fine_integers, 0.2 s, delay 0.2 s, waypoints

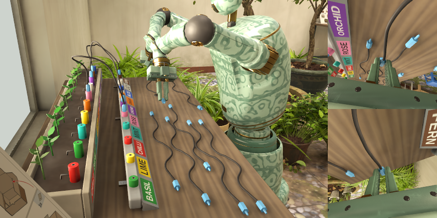R 493 -230 61, -1 -53 -85, 99 -14 8, 13. L 502 192 63, 4 56 -83, -98 -13 -14, 13. Base. Camera 689 1225 437, -17 -91 -37, -98 18 1
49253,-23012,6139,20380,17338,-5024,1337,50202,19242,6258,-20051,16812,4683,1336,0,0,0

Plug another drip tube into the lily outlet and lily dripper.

50317,-21613,9674,22609,16300,-2566,22,51408,17569,10311,-22569,14400,2218,36,7,0,1
